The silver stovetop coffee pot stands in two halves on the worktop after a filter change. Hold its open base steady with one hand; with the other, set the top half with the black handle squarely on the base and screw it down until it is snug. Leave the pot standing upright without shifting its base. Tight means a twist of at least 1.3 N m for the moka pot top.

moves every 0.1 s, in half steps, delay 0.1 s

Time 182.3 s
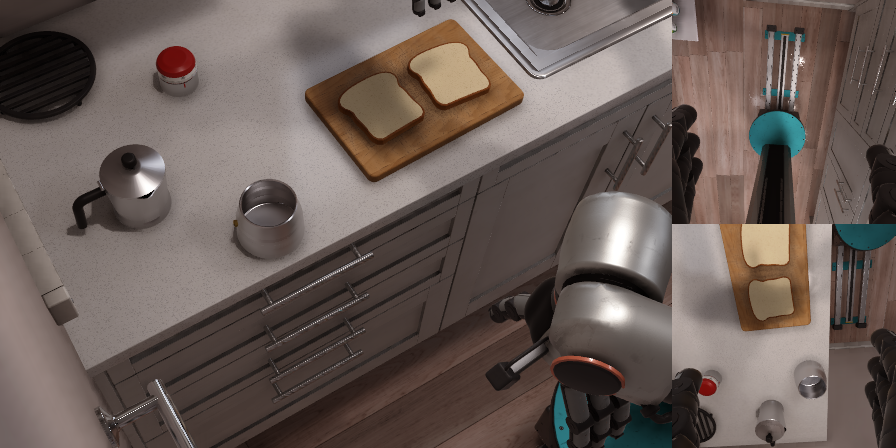C559 R523698469500600500552500415126t500425645i523574647m500574647r477574647e591648517 L554701335500600500448500585126t500576645i523426647m500426647r477426647e627658298

hold
R493504493500488500500 L499504510502504504500
R484512483500468500500 L496508524509510507500
R471520471500444500500 L492516541513520515500
R460530458500422500500 L489526557518528520500
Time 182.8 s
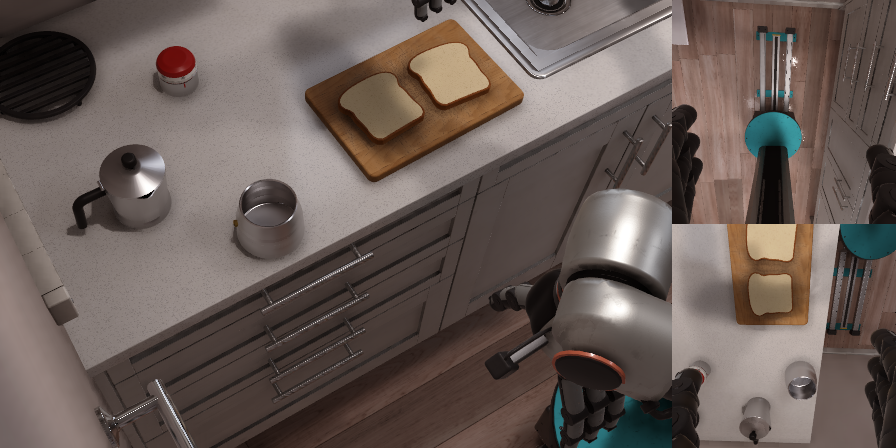C559 R519701464500600500576500435126t500425645i523574647m500574647r477574647e586650515 L552704343492599507458490590126t500576645i523426647m500426647r477426647e627659296

R457536452500410500500 L490530567520530524500
R457536452500406500500 L491532569521530528500
R459534454500406502500 L491534569519532530500
R460536456498408502500 L492538567519532530500
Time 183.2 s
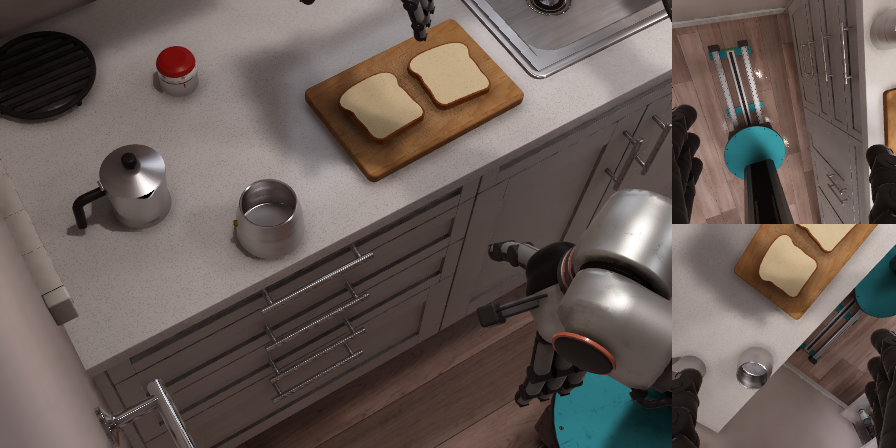C559 R510708455500600501600500492126t500425645i523574647m500574647r477574647e573654509 L550710356478595523481473594126t500576645i523426647m500426647r477426647e626666290

R462538457498408500500 L492540565517530532500
R462538459498406500500 L490542565515528533500
R462538459498406502500 L490546563515528535500e492544483
R464540461498406502500 L490548563514528537500
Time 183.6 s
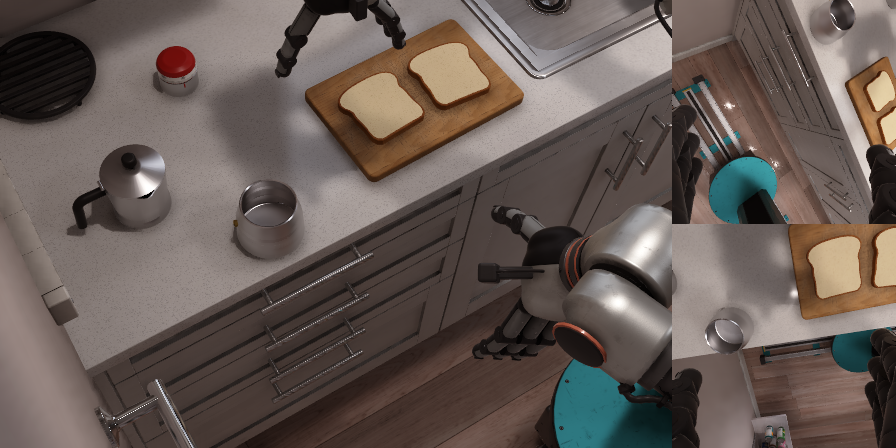C559 R502717446501600500580499560126t500425645i523574647m500574647r477574647e563658502 L548719371463584539510462592126t500576645i523426647m500426647r477426647e625676286

R466540463500406502500 L492548561512526537500
R466540463500408502500 L492550559512524537500
R468540465498408502500 L491554557512522539500
R469542467498406500500 L491556557510520541500
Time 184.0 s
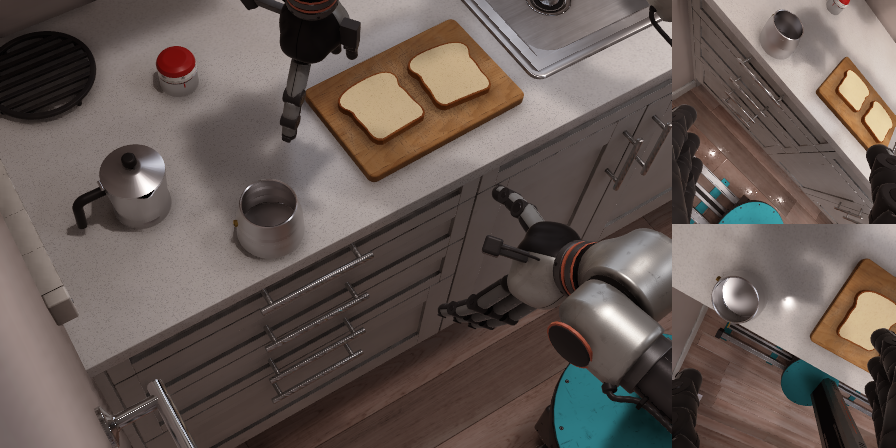C559 R494727437500600500512500599126t500425645i523574647m500574647r477574647e555662495 L545732386448566555541462583126t500576645i523426647m500426647r477426647e621687285

R471542469500406500500 L493556557508520541500
R471542469498408502500 L493560555506518540500
R473544470498408502500e472532477 L493562553506516540500
R473544472498406502500e471532475 L493564551504514542500
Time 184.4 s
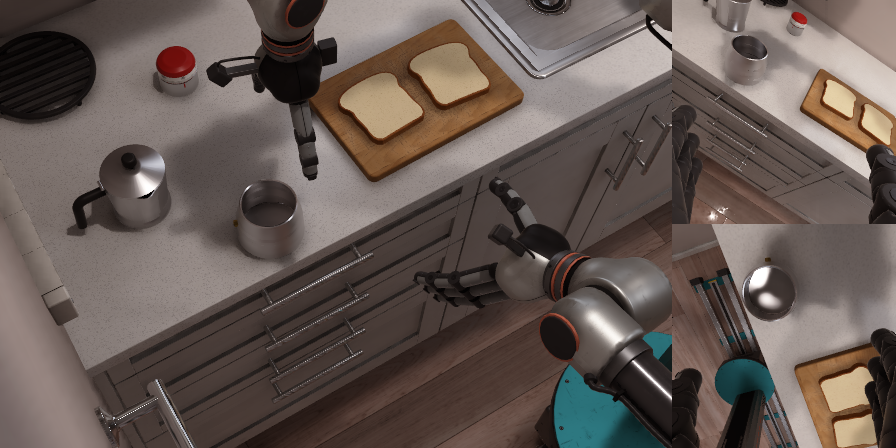C559 R488735431500600500452500588126t500425645i523574647m500574647r477574647e548668488 L544742397440548564559472576126t500576645i523426647m500426647r477426647e617697288

R473546472500406500500e473532472 L493564551504514542500
R477546472500408500500 L493564549504510542500
R480542476498416502500 L494560543504506538500
R484536481498428502500 L495550535503504532500e520640524
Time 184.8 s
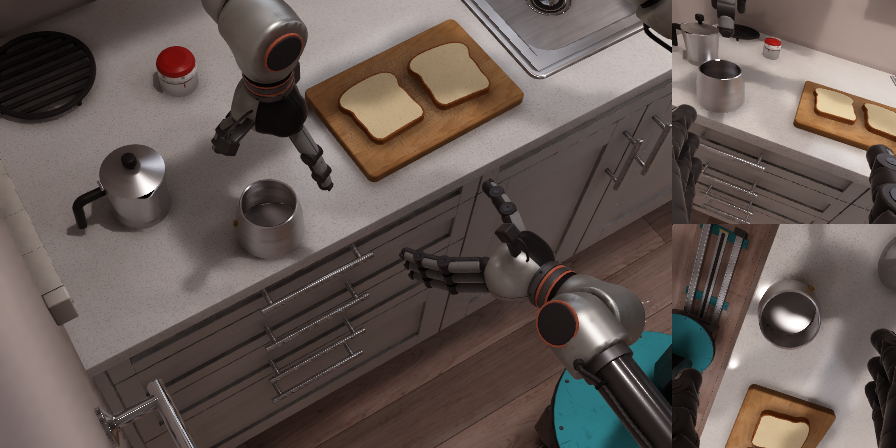C559 R483745425500600500407500537126t500425645i523574647m500574647r477574647e542675482 L542755407435528571571490569126t500576645i523426647m500426647r477426647e616726292

R489526489500446500500 L497540526503502526500e522612524
R491518493500462500500 L498530518502502518500e520582520
R495512494500478502500 L499518510501500510500e513548515
R498504498500492502500 L498508504e507522507
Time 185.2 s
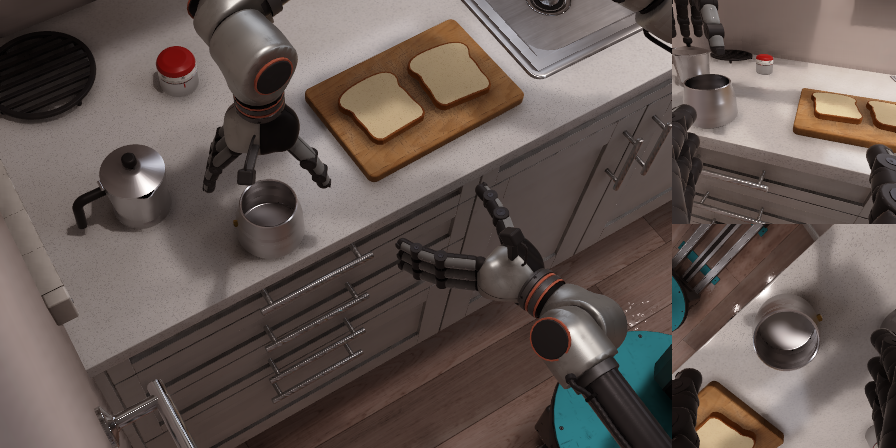C559 R481750423500600501400500505126t500425645i523574647m500574647r477574647e540678479 L541762412433518572573500568126t500576645i523426647m500426647r477426647e619743296

R500500500 L500502502500500502500e502508502
hold
hold
B503500498
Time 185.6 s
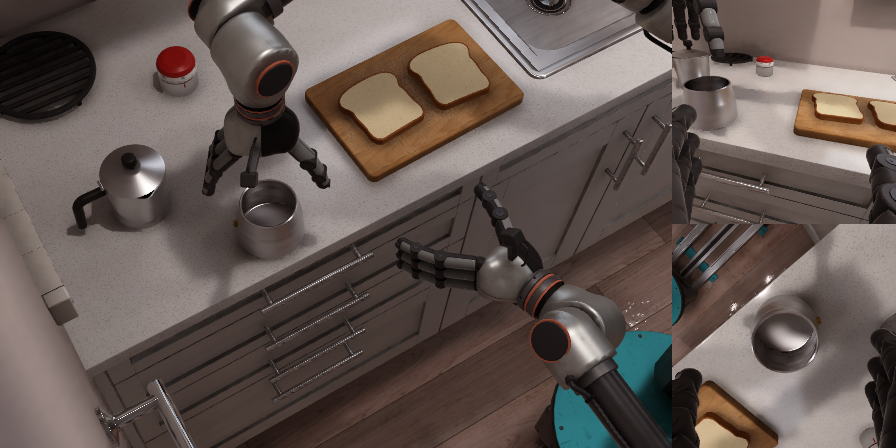C559 R481750423500600500400500505126t500425645i523574647m500574647r477574647e540678479 L541762412433517572573500568126t500576645i523426647m500426647r477426647e620744296

B512500494
B525500487
B537500481
R492508497500500498500 B546501476
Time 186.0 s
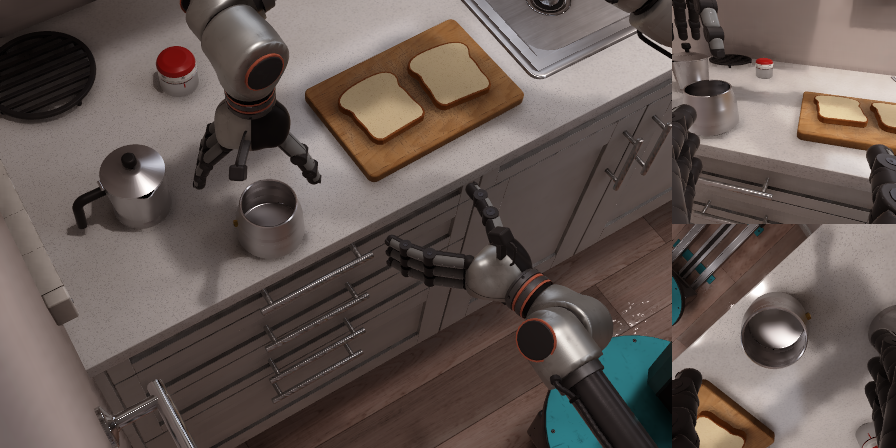C559 R472749426499600500401499510126t500425645i523574647m500574647r477574647e535678479 L532762412436517575576500565126t500576645i523426647m500426647r477426647e607745293

B554502472
R500500498 B560503469
B562505467
B562506466
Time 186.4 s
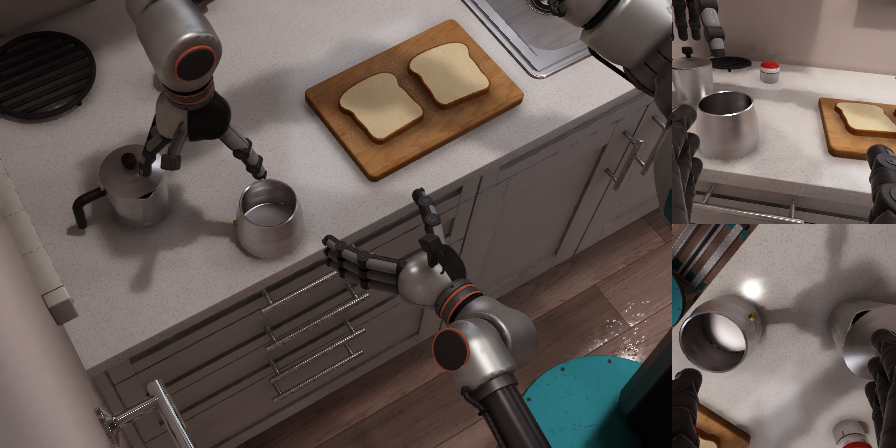C559 R452750430500600500402500520126t500425645i523574647m500574647r477574647e521678478 L510762411444517581582500557126t500576645i523426647m500426647r477426647e576744286

B561507467
B556509470
L502500500 B549509474
B540508478
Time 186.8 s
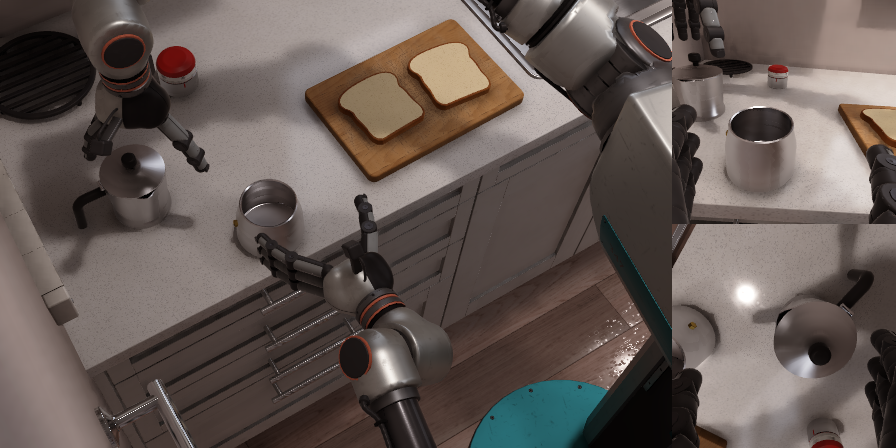C559 R437750434500600500404500527126t500425645i523574647m500574647r477574647e508678476 L493762409450517585586500550126t500576645i523426647m500426647r477426647e545744280

B530507484
B519504490
hold
hold
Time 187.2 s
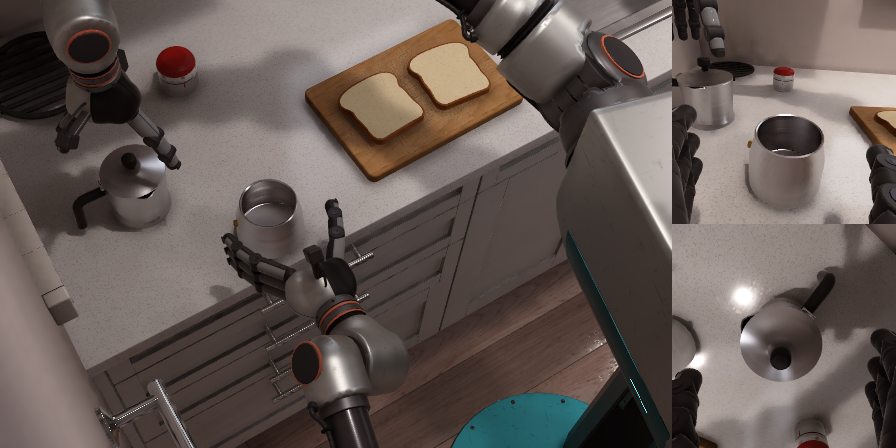C559 R431750435500600500405500531126t500425645i523574647m500574647r477574647e503678475 L487762409453517587588500547126t500576645i523426647m500426647r477426647e533744277

hold
hold
hold
hold
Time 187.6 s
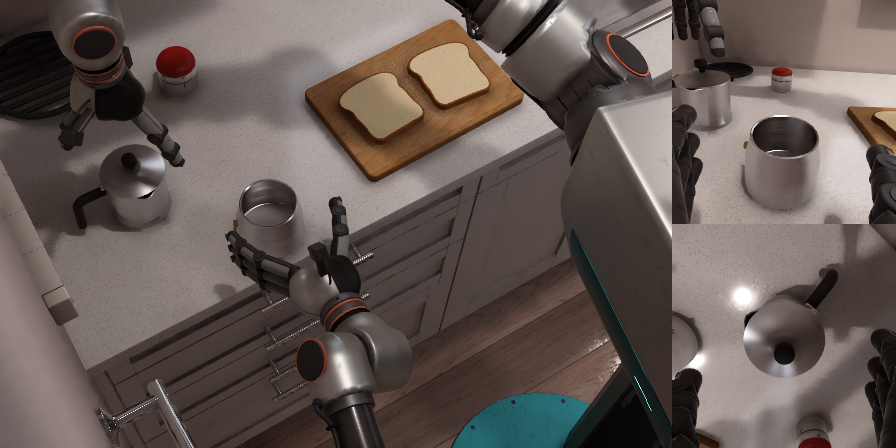C559 R432750435500600500405500531126t500425645i523574647m500574647r477574647e504678475 L488762409453517587588500547126t500576645i523426647m500426647r477426647e534744277

hold
hold
hold
hold
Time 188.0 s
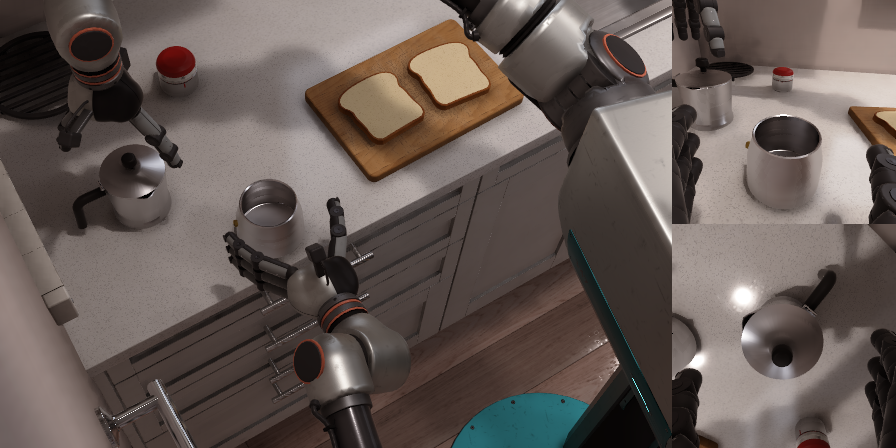C559 R432750435500600500405500531126t500425645i523574647m500574647r477574647e504678475 L487762409453517587588500547126t500576645i523426647m500426647r477426647e534744277

R500530500500502500500t500502500i500497500m500497500r500497500 L497522506t500497500i500503500m500503500r500503500
R500558502t500508500i500495500m500495500r500495500 L493542515t500495500i500505500m500505500r500505500e512538519
R500578502t500505500e490524497 L492556521t500495500i500505500m500505500r500505500e517550529
R500588502500502500500t500506500i500494500m500494500r500494500e487520491 L488560525t500496500i500504500m500504500r500504500e517548534
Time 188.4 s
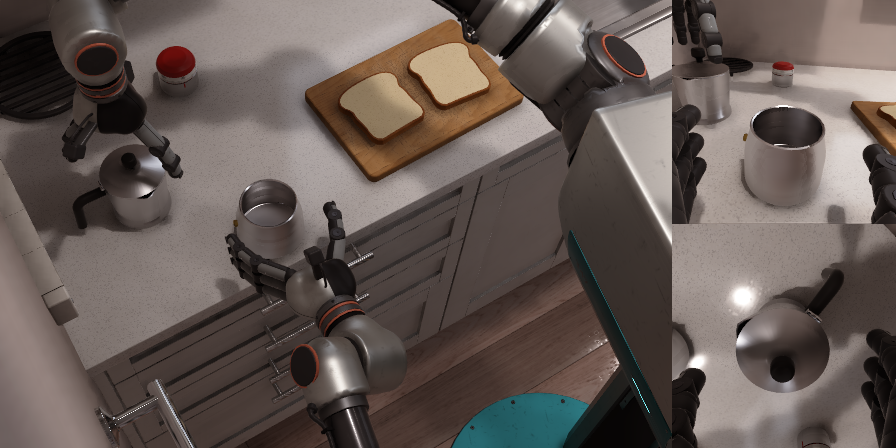C559 R432763435500600500405500532121t500431645i523569647m500569647r477569647e502681474 L486771413453517587588500547122t500571645i523431647m500431647r477431647e536751281

R500580500t500508500i500494500m500495500r500495500 L489552527t500496500i500504500m500504500r500504500e512536539
R500564500t500502500i500496500 L488540525t500494500i500507500m500507500r500507500e507524535
R502546500t500502499i500496499m500496499r500496499 L490526523t500491500i500504500m500504500r500504500e503514530
R502532500t500501499i500496499m500496499r500496499 L492514519i500504500m500504500r500504500e498506522
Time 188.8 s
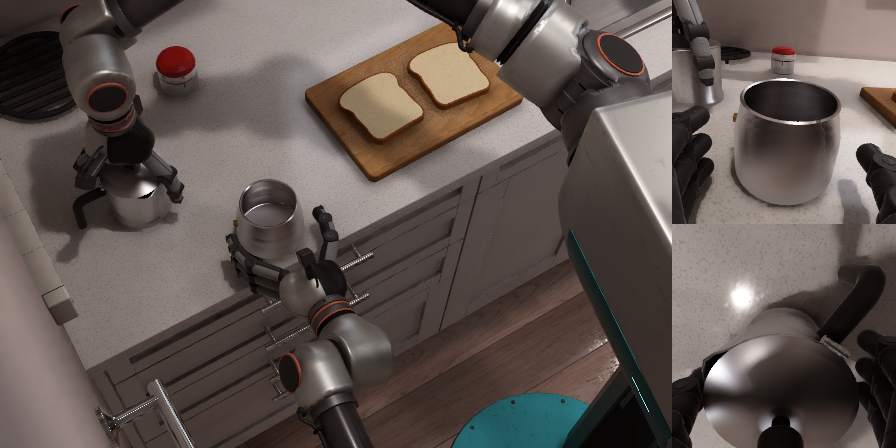C559 R432775435500600500405500532112t500434646i523563647m500563647r477563647e499686473 L484779418453517587588500547110t500565645i523437647m500437647r477437647e537756289

R500516500i500497500m500497500r500497500 L495506509t500499500i500504500m500504500r500504500e499504512
R500504500t500503500 Lt500500499e500502504
Rt500501501i500498501m500498501r500498501 Lt500499500
Rt500505502i500496501m500496501r500496501 Lt500495500i500504500m500504500r500504500
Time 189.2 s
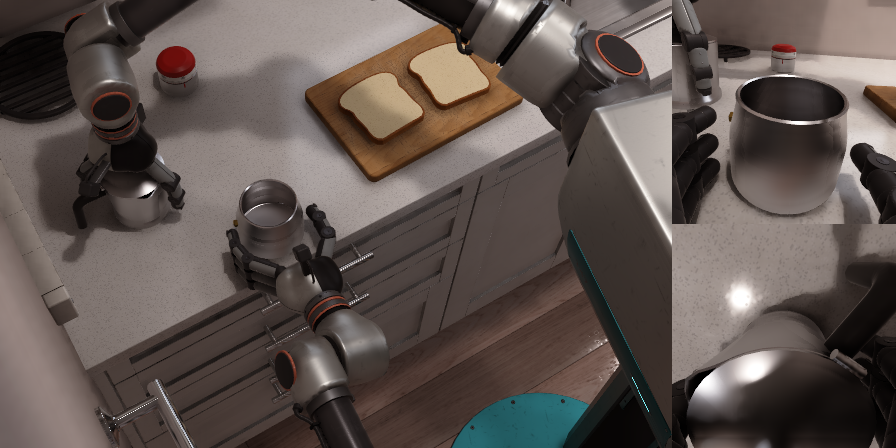C559 R432777435500600500405500532106t500437645i523559647m500560647r477560647e499687473 L483779419453517587588500547103t500562645i523441647m500441647r477441647e537757290

Rt500504500i500495500m500495500r500495500 Lt500490500i500509500m500509500r500509500
Rt500509499i500491499m500491499r500491499 Lt500489500i500511500m500511500r500511500
Rt500510499i500490499m500490499r500490499 Lt500491500i500511500m500511500r500511500
Rt500509500i500489500m500489500r500489500 L500500500t500495500i500504500m500504500r500504500
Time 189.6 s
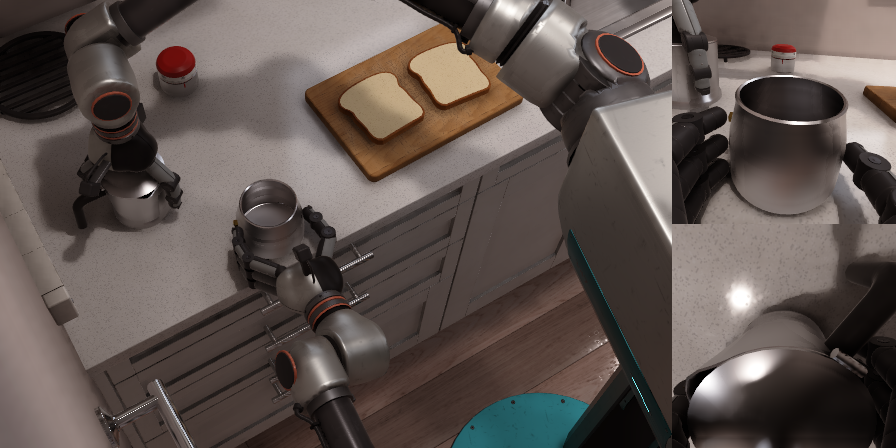C559 R432777435500600500405500532087t500446645i523550646m500550646r477550646e499687473 L483779419453517587588500547084t500553645i523452647m500451647r477452647e537757290

Rt500507500i500488500m500488500r500488500 Lt500507500i500504500m500499500r500499500
Rt500507500i500488500m500488500r500488500 Lt500501500i500501500m500501500r500501500
Rt500507499i500488500m500501500r500488500 Lt500495501i500503500m500504500r500504500
Rt500498500i500501500m500499500r500501500 Lt500490501i500505500m500506500r500506500
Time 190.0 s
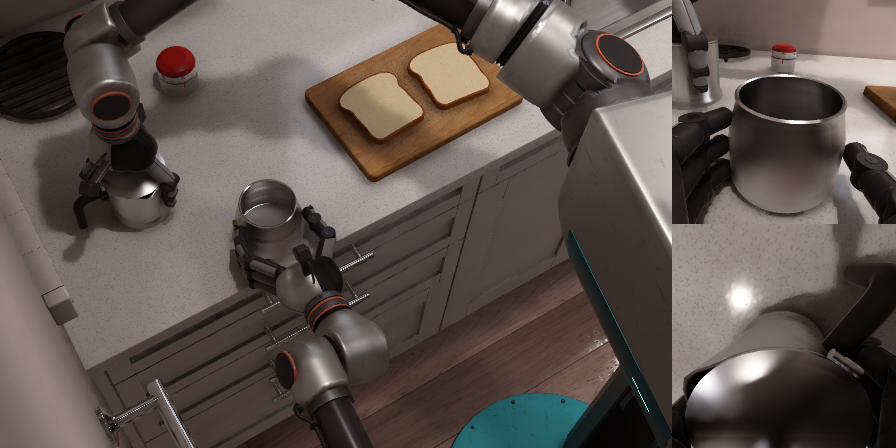C559 R432777435500600500405500532078t500449645i523538647m500545647r477539647e499687473 L483779419453517587588500547084t500554646i523453647m500452647r477453647e537757290

Rt500502500i500501500m500497500r500501500 Lt500491500
Rt500507501i500499500m500493500r500498500 Lt500488500i500508500m500509500r500509500
Rt500510500i500496499r500495499
R500498500m500493500 Lt500489499i500508499m500509499r500509499
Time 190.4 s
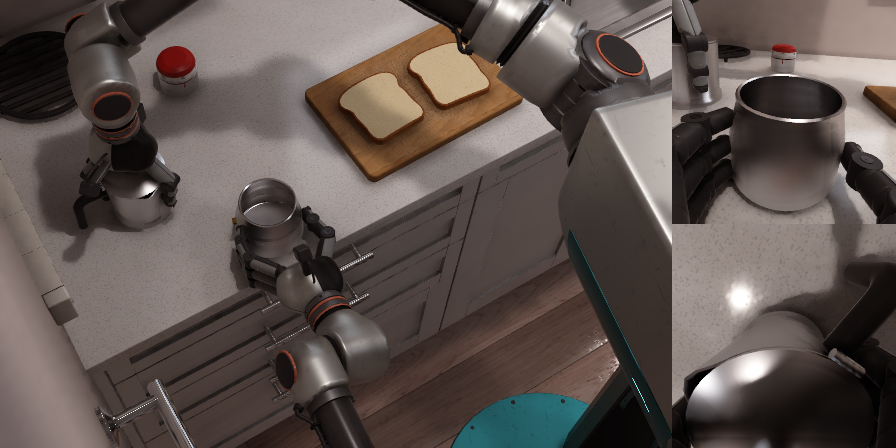C559 R432777435500600500405500532078t500450645i523539647m500545647r477540647e499687473 L483779419453517587588500547079t500552646i523456647m500455647r477455647e537757290

R500490500t500512499i500493499m500489499r500492499 Lt500488499i500507499m500508499r500508499
R500480500
R500466500
R500458500t500511500
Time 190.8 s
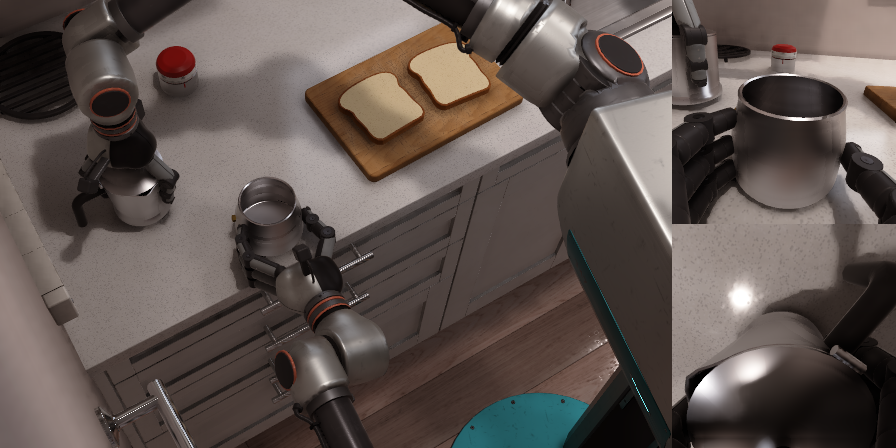C559 R432773435500600500405500532076t500451645i523538646m500544647r477540646e500685473 L483779419453517587588500547079t500552645i523457646m500456646r477456646e537757290

R500470500 Lt500490500i500504500m500506500r500506500
hold
R500498500 Lt500491500m500505500r500505500
hold
R500494500t500515499i500492499m500488499r500491499
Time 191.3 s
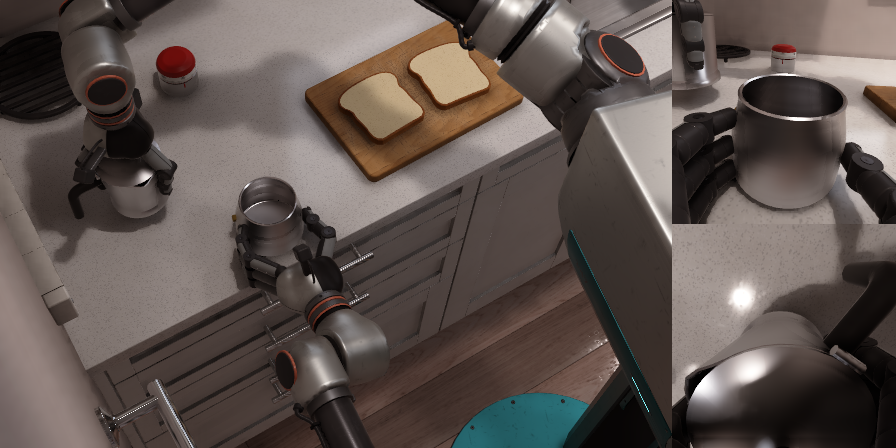C559 R432770435500600500405500532076t500451645i523538646m500544647r477540646e501684473 L483779419453517587588500547079t500552645i523457646m500456646r477456647e537757290

R504476500t500525497i500487498m500482498r500486498
R512454497500502500500t500532495i500484497m500479497r500482497
R531434493500504500500m500478497
R553424489498504500500t500532495i500482497m500477497r500481497
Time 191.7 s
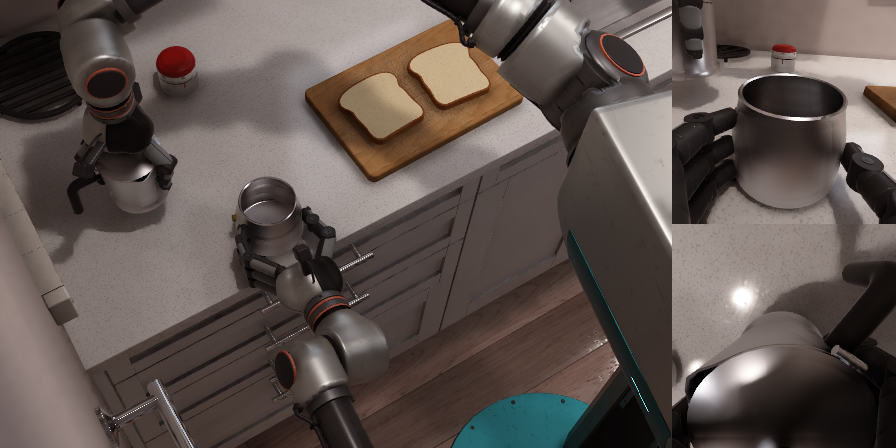C559 R434763435500600500406500533075t500452644i523537646m500544647r477539646e504679475 L483779419453517587588500547079t500552645i523457646m500456646r477456647e537757290

R575432487498504500500
R589448483500506500500r500483497
R595464481500506500500
R599476480500504500500
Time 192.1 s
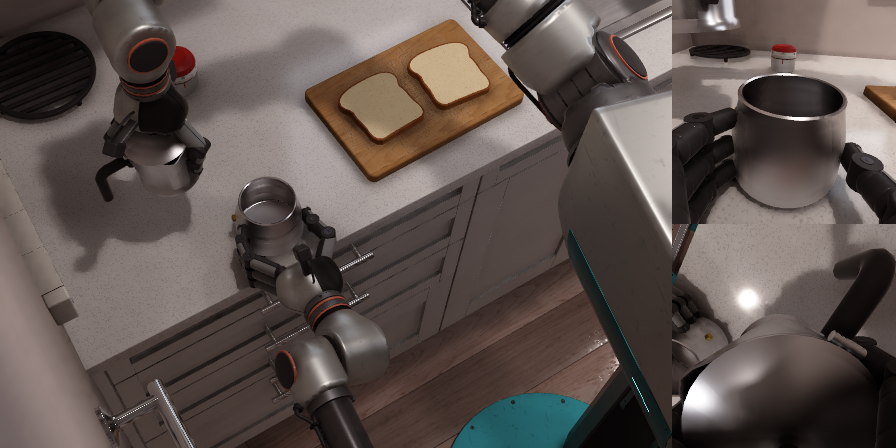C559 R450750432498600500407499537074t500452644i523537646m500543647r477537646e515671485 L483779419453517587588500547079t500552645i523457646m500456646r477456647e537757290

R603490480500504498500
R601502480500506498500e534504535
R585516484500506498500
R565526486500504500500
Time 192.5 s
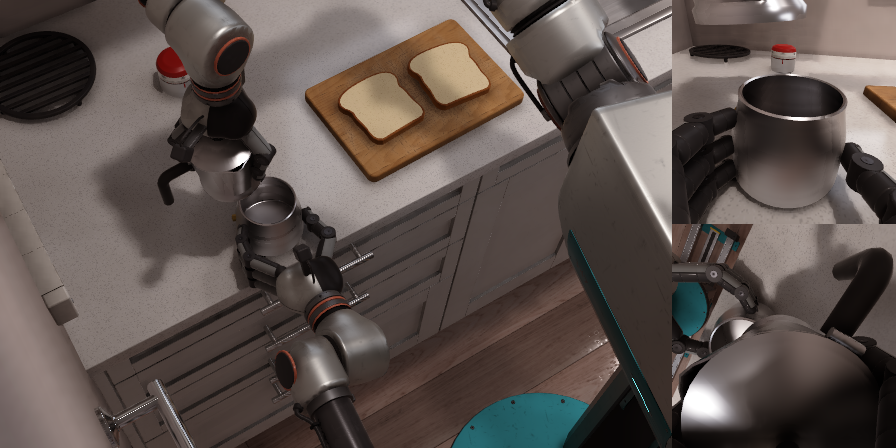C559 R472749427498600500409498541074t500452644i523537646m500543647r477537646e522671492 L483779419453517587588500547079t500552645i523457646m500456646r477456647e537757290

R541528490498504500500
R522524496
R508514499500502498500
R502506500
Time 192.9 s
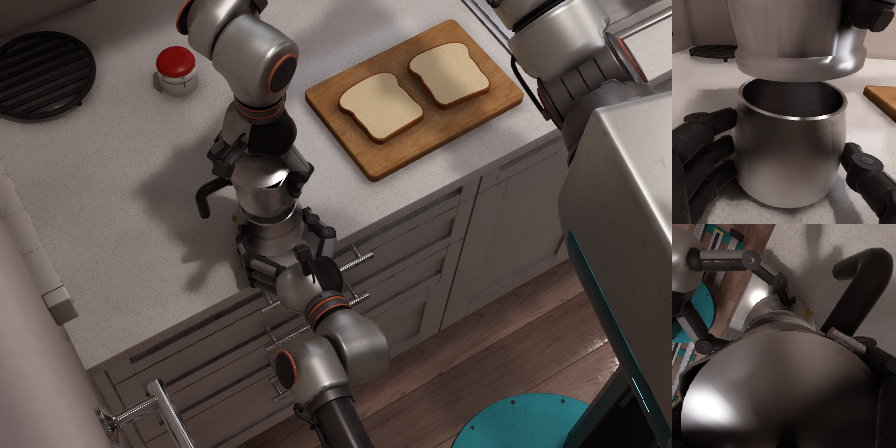C559 R480755426497600500410498543074t500452644i523537646m500543647r477537646e523672494 L483779419453517587588500547079t500552645i523457646m500456646r477456647e537757290

hold
R500498500
hold
R500500500496500504500
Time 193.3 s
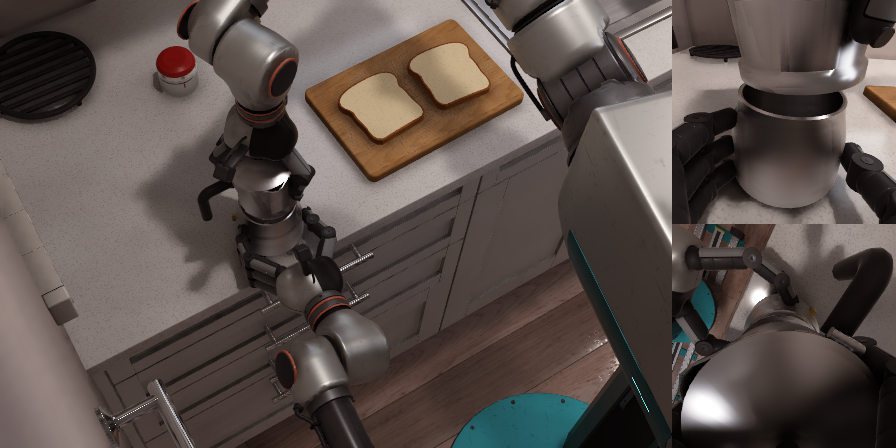C559 R480755426497600499410498543074t500452644i523537646m500543647r477537646e523672493 L483779419453517587588500547079t500552645i523457646m500456646r477456647e537757290

R500502500493500509500
R502504502491500511500
R502504502489500511500
hold
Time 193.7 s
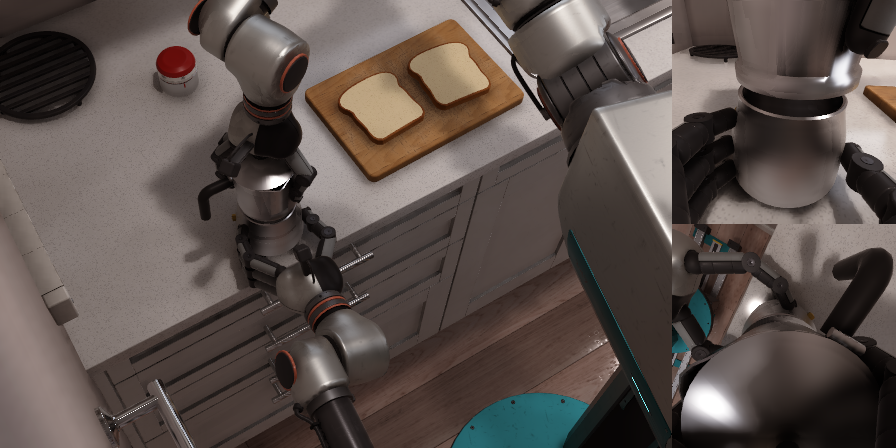C559 R480756426490599493410494543074t500452644i523537646m500543647r477537646e526676498 L483779419453517587588500547079t500552645i523457646m500456646r477456647e537757290

hold
hold
R502502498
R502504500500500502500
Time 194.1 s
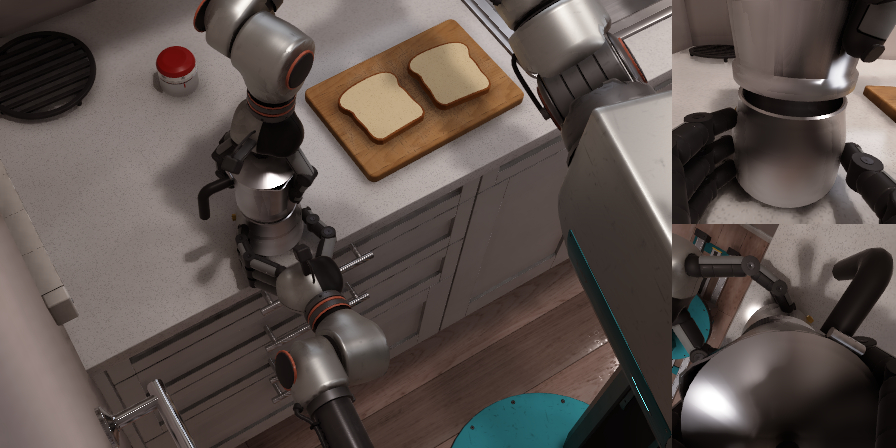C559 R480756426490599493410494543074t500452644i523537646m500543647r477537646e527676499 L483779419453517587588500547079t500552645i523457647m500456646r477456647e537757290

R502506500 Lt500492501i500503500
R500506500
R500508500
R500508500 Lt500491500
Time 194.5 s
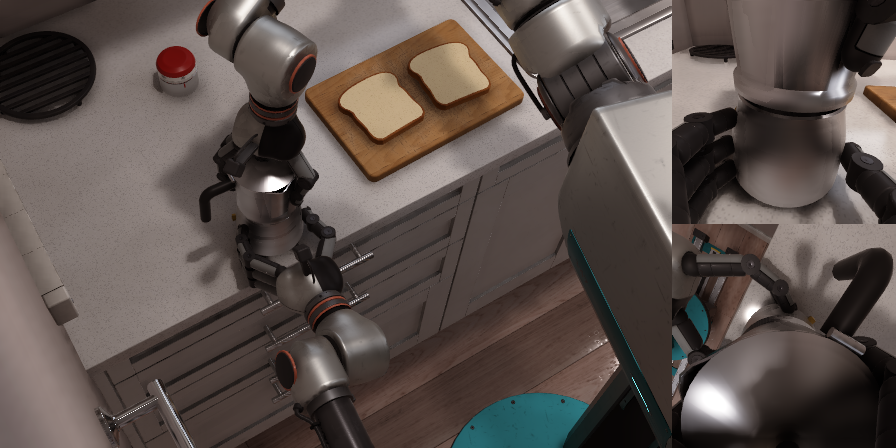C559 R480758426489599493410493543074t500452644i523537646m500543647r477537646e526677499 L483779419453517587588500547079t500552645i523457647m500456646r477456647e537757290

R500504500 Lt500490500i500504500
R500504500
R500504500 Lr500506500
hold
R500504500500504500500
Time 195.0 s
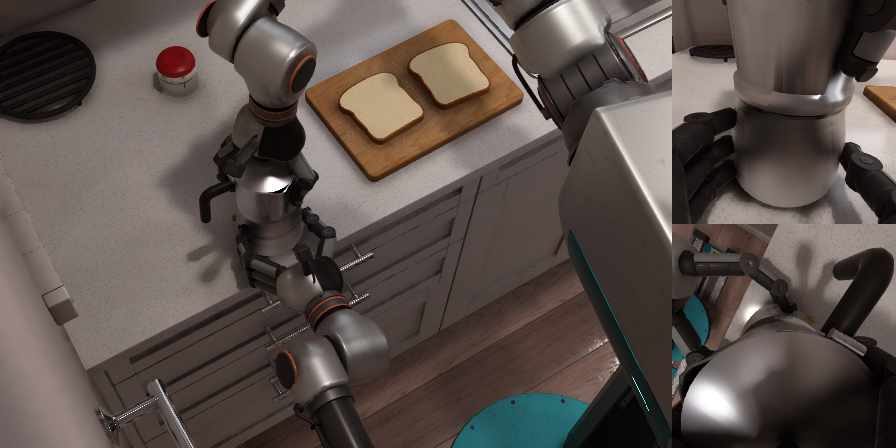C559 R480758426489599492410493543074t500452644i523537646m500543647r477537646e527677499 L483779419453517587588500547078t500552645i523457647m500456646r477456647e537757290

R500504500500522500500
R500504500500544500500
R502504498502570500500
R502504498502590500500
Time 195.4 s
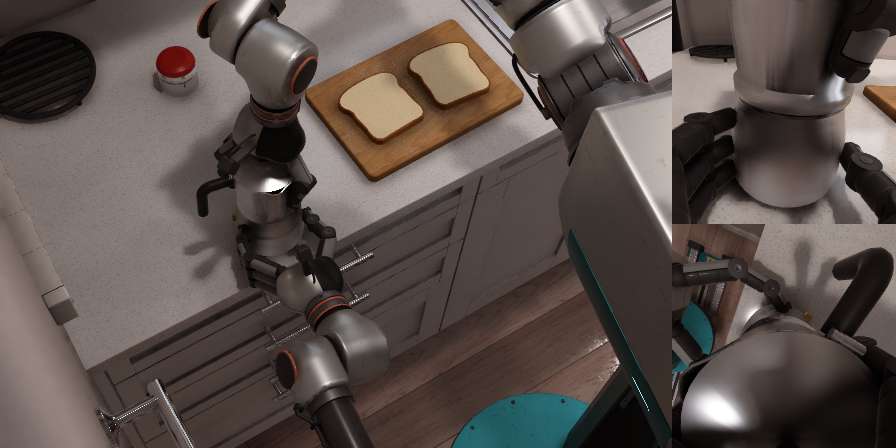C559 R480758426488599495423494563074t500452644i523537646m500543647r477537646e526673497 L483779419453517587588500547078t500552645i523457647m500455646r477456647e537756290

R502504498500600500500e483470469
R502504498500602500500
R500504498500600500500
R500504498500600500500
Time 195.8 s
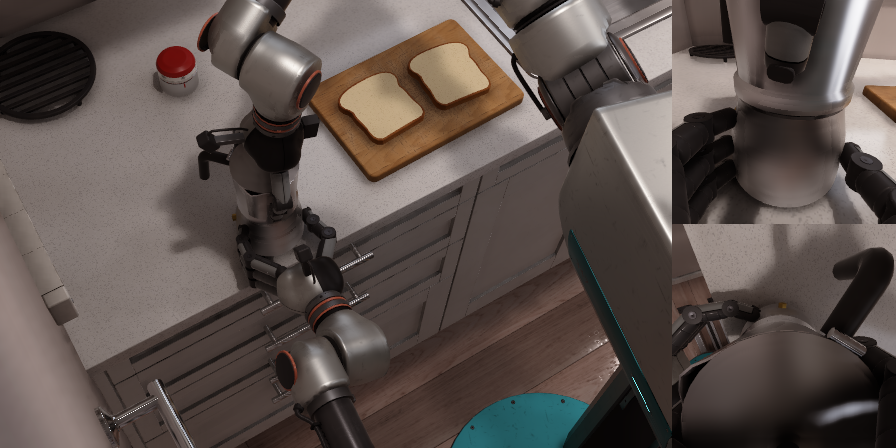C559 R480759426488599505495494600074t500452644i523537646m500543647r477537646e522666490 L483779419453517587588500547078t500551645i523457647m500455646r477456647e537756290

R500504498500602498500
R500504498500602498500
R500504498500600500500
R500504498500600500500
